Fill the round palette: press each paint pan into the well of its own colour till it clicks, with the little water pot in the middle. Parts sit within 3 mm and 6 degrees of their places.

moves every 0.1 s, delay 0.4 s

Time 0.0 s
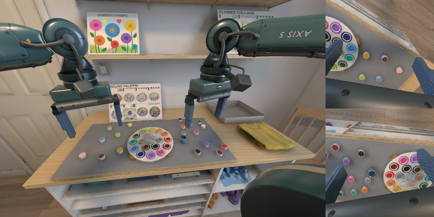C528 R533549320500600501409500459110e601497288 L455550312501600501409501459110e401508259 E475528

hold
B504500495
B514500482
B526500464
B538500449
B546499438
B550498433
B549498434
B543499442
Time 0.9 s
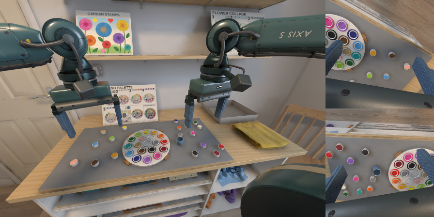C528 R533548320500600501409500459110e601497289 L455550312501600501409501459110e401508260 E475528

B534500454
B523500468
hold
hold
hold
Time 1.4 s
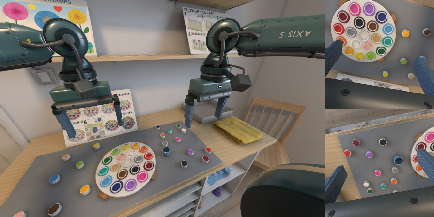C528 R533549320500600501409500459110e601497288 L455550312501600500409501459110e402508259 E475528

hold
hold
hold
hold
E502501
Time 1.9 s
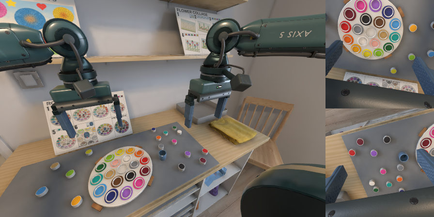C528 R533549320500600501409500459110e601497289 L455550312501600501409501459110e401508259 E475528

E519511
E547528
E575546
E588553
E578548
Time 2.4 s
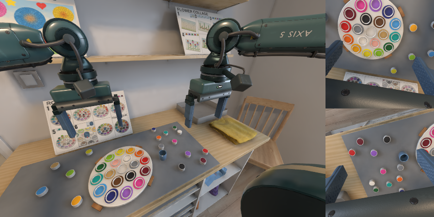C529 R534548320500600501408500460110e602496287 L456550313501600501408501461110e402507261 E476529

E551531
hold
hold
hold
hold
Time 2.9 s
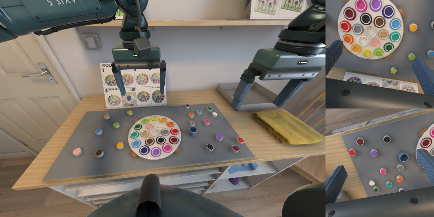C542 R567543302500600501400500497110e617491246 L491544325501600500400501498110e422502297 E498542

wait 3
R502500500500501500500
R506501500501502500500
R512503501501504501500
R518505501501507501500e509511490
R523508501501509502500e511514487
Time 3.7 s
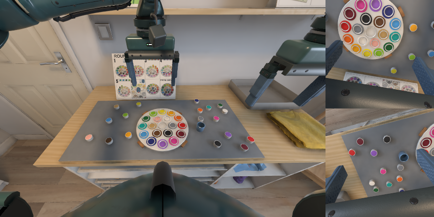C543 R569543300500600501400500501110e618491243 L495544325501600500400501501110e424502300 E500543

R525510500501510502500e514519486
R528514499501511502500e516524487
R529518499501512503500e517529486
R527523499500512504500e517534488
R523528499499511504500e515536492
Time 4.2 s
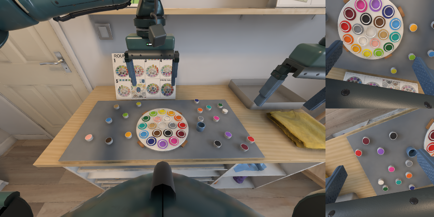C543 R579546300498600503401497514110e623498237 L495544325501600500400501501110e424502300 E500543

R519533500499510504500e514541495
R513536501498508504500e513544500
R505538502497506504500e510545506
R496539505497503503500e507543512
R489538507497501502500e503544518
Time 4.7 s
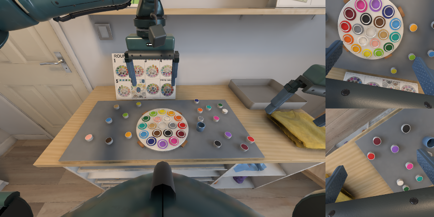C543 R593559300491599504407490534110e632517232 L495544325501600500400501501110e424502300 E500543

R483536508497499501500e500542524 Le500500500
R478534510498497500500e497538527
R473529512499495499500e493532532
R471525511499494498500e491525533
R471520511500493496500e489520534
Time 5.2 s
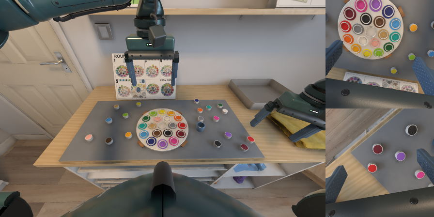C543 R590580303485599499409487540110e635540239 L495544325501600500400501501110e424502300 E500543

R472517510501493495500e488515533
R474514510502493495500e488510530
R477510509502493495500e488508527
R480507507502493496500e489505523
R484505505502495496500e491503518
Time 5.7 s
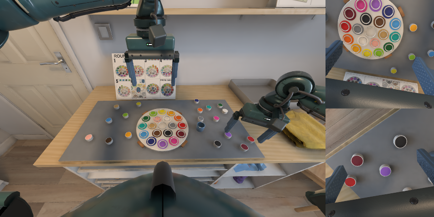C543 R575592309491599496405492530110e630553257 L495544325501600500400501501110e424502300 E500543

R488504504502496497500e493500514
R492502503502497498500
R496501502
hold
hold
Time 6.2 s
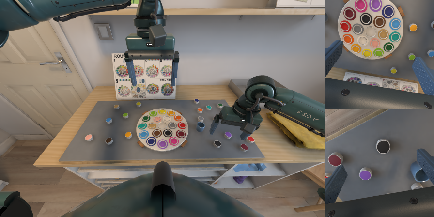C543 R566596313499600499402499519110e625556269 L495544325501600500400501501110e424502300 E500543

R500501500500500500460 L496505499500499500460
R500502500500500500460 L491511499500499500460
R500504500500500500460 L483520498500498500460
R500506500500500500460 L477527497500497500460
R500508500499500500460 L471533495500497500460
R500508499499500500461 L468537495500498500463
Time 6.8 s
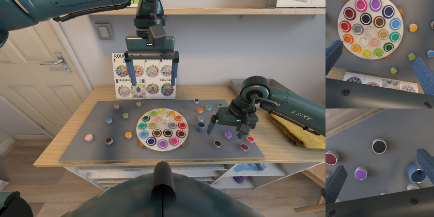C543 R564597313500600500402500518104e624556270 L493545325501600501400501500102e422503300 E500543

R500508499 L466539495499498500500e467518491
R500508500 L466539495499497500500e469517489
R500509500 L466539494
R500509500 L467539494500498500500
R500509500 L467539495500497501500
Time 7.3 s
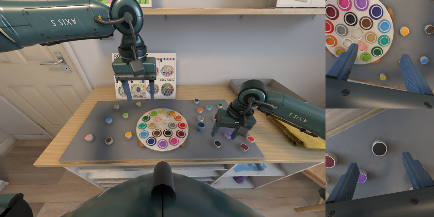C543 R565600313500600499402500518059e624557269 L480562323501600501400501496057e407512297 E500543

R500508500 L467539495500497501500
R500508500 L466539495500497500500
R500508500 L466539495500497500500
R500507500 L467538495e479516480
R500505500 L470535495500498500500e484513482
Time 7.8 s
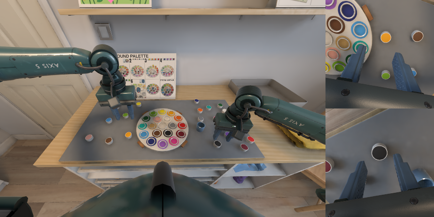C543 R565605313500600499402500518042e624559268 L462583321500600500400500491043e391523290 E500543

R500504500 L474530496500497500500
L478525496500497500500
R500501500 L485517498500498501500
L491510499500498501500
L496505499
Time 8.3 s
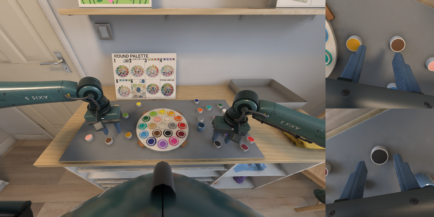C543 R565609313500600499402500518042e624560268 L445603319501600500401501486043e381532280 E500543

hold
L500500500
hold
R500502500
R500511499
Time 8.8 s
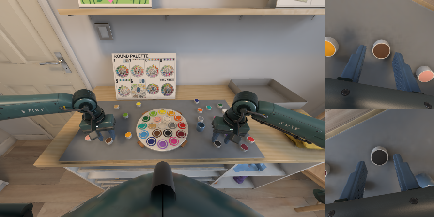C543 R565609313500600499402500518042e624560268 L439609318500600500401500483043e378534277 E500543

R500520499
R500518499
R500509500
R500503500
hold
hold
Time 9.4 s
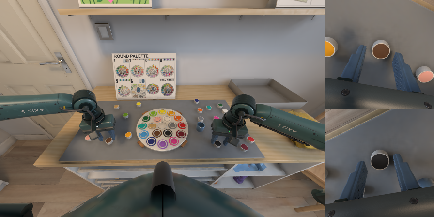C543 R565615313500600499402500518042e624562267 L439609318500600500401500483043e379534277 E500543

R500500500500501500460
R500500500500501500460
R500500500500500500464
hold
R500498500
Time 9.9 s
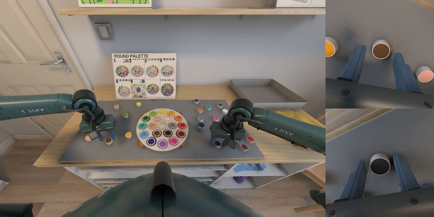C543 R565616313500600499402500518041e624562267 L439609318500600500401500483043e379534277 E500543

R499491500
R497484501
R490481503
R481482505
R469485509
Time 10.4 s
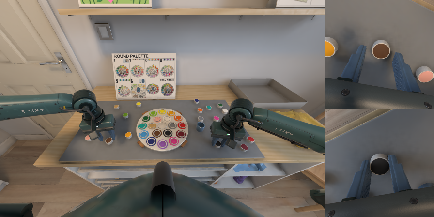C543 R565615312500600499402500518028e624561267 L439609318500600500401500483043e379534277 E500543

R459489511
R452492512
R449495513e462499540
R447497514e458495539
R447499514e457493535
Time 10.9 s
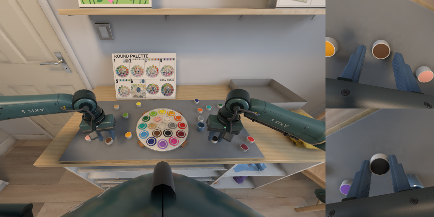C543 R554607316500600499402500518028e615564279 L439609318500600500401500483043e378534277 E500543

R449501513e457492530
R452502512
R458504510
R465506509
R477505506
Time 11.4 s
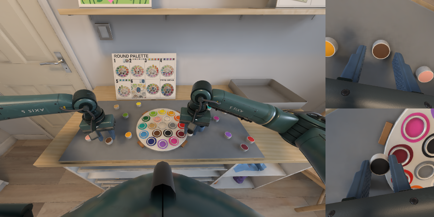C543 R527605323500600499402500518028e594562298 L439609318500600500401500483043e379534277 E500543

R486503504
R494502502
hold
hold
hold
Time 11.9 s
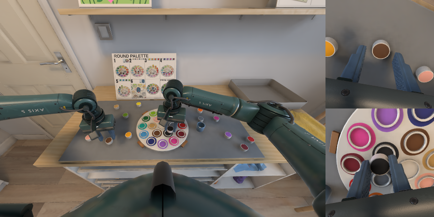C543 R509607328500600499402500518028e579562304 L439609318500600500401500483043e379534277 E500543

R500507499 L499506501
R500513499 L498512501
R500514499 L498513500
R500511500 L499510500
R500511500 L500507500
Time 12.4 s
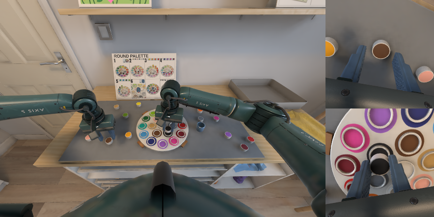C543 R508608328500600500402500518028e579563305 L439610318500600500401500483043e379535277 E500543

R500513500 L500504500500500500460
R500513499 L500501500500500500460
L500501501500500500463
R500506499
R500499499
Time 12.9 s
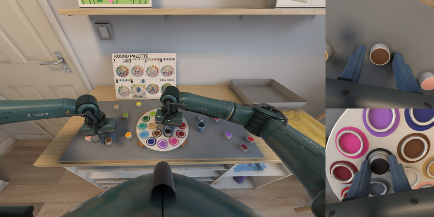C543 R508613328500600500402500518028e579565304 L438615318500600500401500483037e379537278 E500543

R500498499
hold
hold
hold
hold
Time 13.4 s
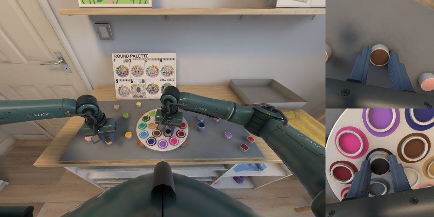C543 R508613328500600500402500518028e579565304 L438615318500600500401500483028e379536278 E500543

R500498499500500499514 L500493500
L502485501
L507481502
L512483502
L520486503
R500499500 L525489504e515491519
R500494501 L530492506
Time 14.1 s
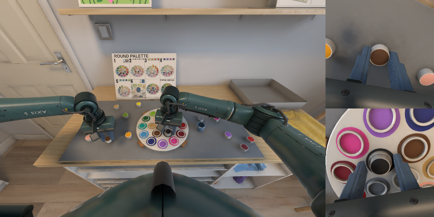C543 R508613327500600500402500518042e579564304 L439610318500600500401500483028e379535278 E500543

R502489502 L532495506
R509487505 L533498505
R517489510500501500500 L534499506
R526493516501502500500 L533500506
R534496521501502500500 L533500506
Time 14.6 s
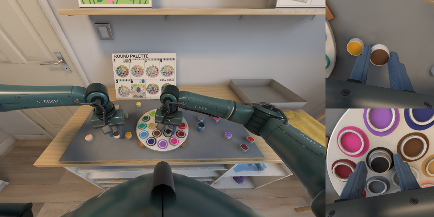C543 R508610328500600500402500518042e579563304 L453604321499600500401499483028e388531288 E500543

R540498525501502500500 L533500506
R544499528502503500500 L533500505e529498518
R545500528502503499500 L533500505e528499516
R545500528502502499500 L533500506e529501515
R545500528501502500500 L532502506e528502513
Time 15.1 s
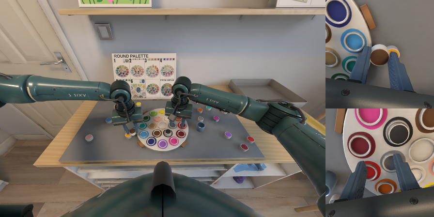C543 R523607337500600501402500521042e589560302 L471604323500600500401500483028e402532300 E500543

R546500528501502500500 L531503506e529503512
R545500528502503499500 L527504505e524502509
R544500528 L521505504
R544500527502502499500 L514505502
R545500528502502500500 L509504501
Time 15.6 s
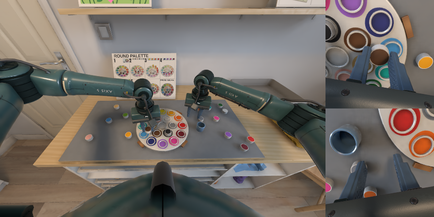C543 R548607351501600503403500525042e600557296 L488605326500600500401500483028e417532307 E500543

R546500528502503500500
R544500528502503499500
R543501527502502499500
R540503526502502499500
R536505522502502499500
